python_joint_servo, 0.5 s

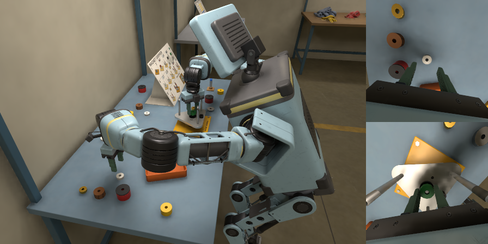R joints 126 40 -89 125 97 -91 128, 397 -142 92, 0 0 -100, -69 -73 0, 34. L joints 140 44 -117 84 -74 79 -139, 582 313 80, 0 0 -100, 10 -100 0, 52. Torso joints 370. Base. Camera 94 932 774, 26 -79 -56, -95 -31 -1
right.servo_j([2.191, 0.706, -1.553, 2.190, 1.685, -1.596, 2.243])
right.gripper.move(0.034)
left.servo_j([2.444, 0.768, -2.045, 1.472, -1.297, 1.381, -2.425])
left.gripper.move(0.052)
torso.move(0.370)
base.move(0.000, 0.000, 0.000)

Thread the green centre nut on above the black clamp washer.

right.servo_j([2.222, 0.708, -1.584, 2.191, 1.698, -1.573, 2.908])
right.gripper.move(0.049)
left.servo_j([2.447, 0.768, -2.044, 1.472, -1.296, 1.383, -2.426])
torso.move(0.369)
